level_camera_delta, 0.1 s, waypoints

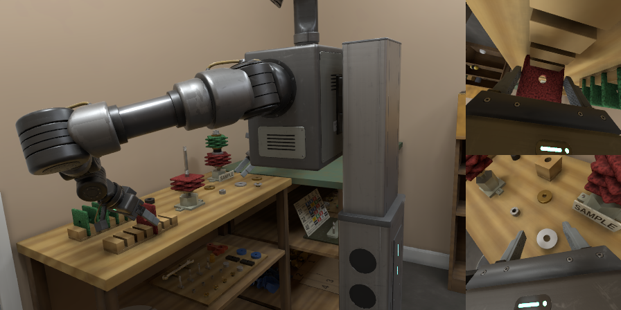R 11 360 1479, -74 65 -21, -27 0 96, 74. L -282 364 996, 41 71 58, -82 0 57, 85. Base. Camera 418, -1 19 98, 100 6 0

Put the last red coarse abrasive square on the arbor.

R500500500500499500500 L500470500501500501499 B500500500
